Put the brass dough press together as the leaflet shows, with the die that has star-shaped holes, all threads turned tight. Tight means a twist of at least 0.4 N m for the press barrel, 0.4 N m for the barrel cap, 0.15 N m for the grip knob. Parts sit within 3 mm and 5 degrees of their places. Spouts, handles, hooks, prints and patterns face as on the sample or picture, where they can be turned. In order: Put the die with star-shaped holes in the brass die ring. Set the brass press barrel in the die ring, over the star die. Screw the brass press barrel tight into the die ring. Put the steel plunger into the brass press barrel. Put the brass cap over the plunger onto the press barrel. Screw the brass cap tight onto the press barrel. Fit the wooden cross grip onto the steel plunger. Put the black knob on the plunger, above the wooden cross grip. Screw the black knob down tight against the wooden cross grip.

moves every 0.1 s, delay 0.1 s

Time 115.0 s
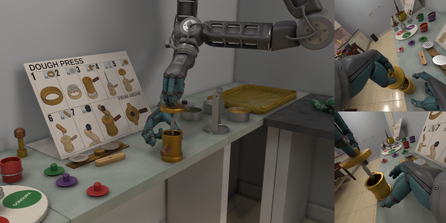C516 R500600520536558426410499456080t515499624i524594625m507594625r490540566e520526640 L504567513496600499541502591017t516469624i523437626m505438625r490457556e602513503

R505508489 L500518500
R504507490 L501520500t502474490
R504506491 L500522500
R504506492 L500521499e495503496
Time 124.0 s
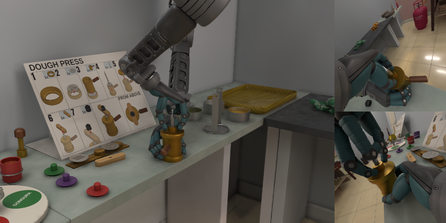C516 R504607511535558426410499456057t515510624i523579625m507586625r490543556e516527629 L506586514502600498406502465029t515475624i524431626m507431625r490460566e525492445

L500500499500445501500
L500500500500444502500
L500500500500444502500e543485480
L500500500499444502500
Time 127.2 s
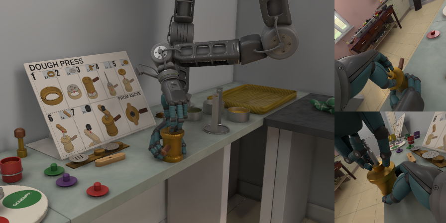C516 R504607511535558426410499456057t515510625i523579625m507586625r490543556e516527629 L503585512500600500464500593027t515475624i524432626m507432625r490460566e583521519

L501500501t500496500i500506500m500505500
Lt499501500i500504500m500505500
Lt500498500i500502500m500501500
Lt501488497i499506498m499504498r500500499
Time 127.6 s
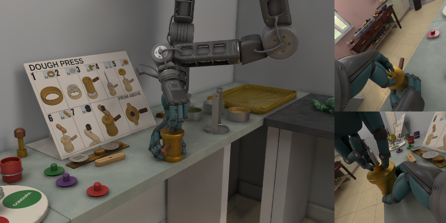C516 R504607511535558426410499456057t515510625i523579625m507586625r490543556e516527629 L504585512500600500464500593022t515473625i524437626m507436626r490460566e583521519

Lt502478493i498510496m499508496r500500497
Lt502475491i498513495m499510495
L500500500500501500500r500500497
L500501500500504500500t503476491i498514495m500510496r500500497
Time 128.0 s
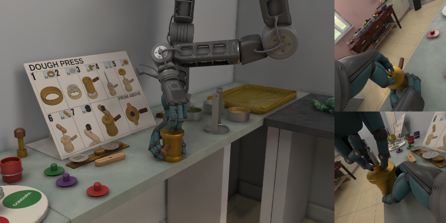C516 R504607511535558426410499456057t515510625i523579625m507586625r490543556e516527629 L504585513500600500465500594017t515470624i524438625m505437624r490460562e583521519

L501502499500509500500
L501502499500517500500r500500497
L500502499500528500500
L500502499500542500500t500477491r500499497e519494449
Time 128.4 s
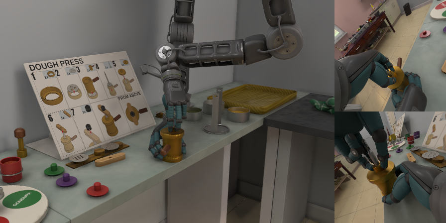C516 R504607511535558426410499456057t515510625i523579625m507586625r490543556e516527629 L504585513500600500488500599016t517469624i525438625m506438624r490460559e587520512

L499502499501552500500
L499502499501556500500
L499502500501557500500t500477492r500499499e509480426
L499502500501557499500
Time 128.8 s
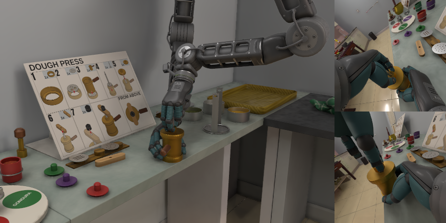C516 R504607511535558426410499456057t515510625i523579625m507586625r490543556e516526628 L504585513500600500551500586016t516470624i525438625m506438624r490459557e593517492

L499502500501557499500
L499502501501557500500e482467428
L499502501501557500500
L499502501501557499500
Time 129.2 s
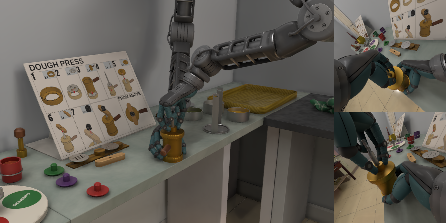C516 R504607511535558426410499456057t515510625i523579625m507586625r490543556e516526629 L505585514500600499599500513017t516470624i524439625m506438624r490458556e588502456

L499502501501554499500
L500502501501548500500
L500502501501542500500
L500502501501538499500
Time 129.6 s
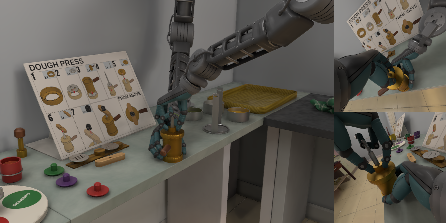C516 R504607511535558426410499456057t515510625i523579625m507586625r490543556e516526629 L506586514500600499588500452017t515471624i524440625m506438624r490458556e577493442

L500502501501534499500
L500502501501532499500e466488488
L500502501501531499500e470491492
Rt504528496m499483497 L500501501501531499500
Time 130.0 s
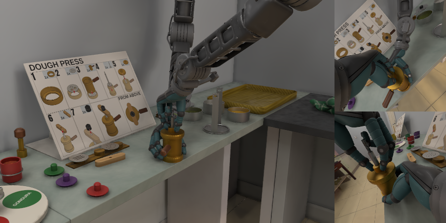C516 R504607511535558426410499456057t515510625i523579625m507585625r490543556e516527629 L506586514500600499551500414017t515471624i524440625m506438624r490458556e560485434

L499501501501532500500t502475491i497512496m500508497r499499499
L499501501501534500500
L499501501500537499500
L499501501500543499500
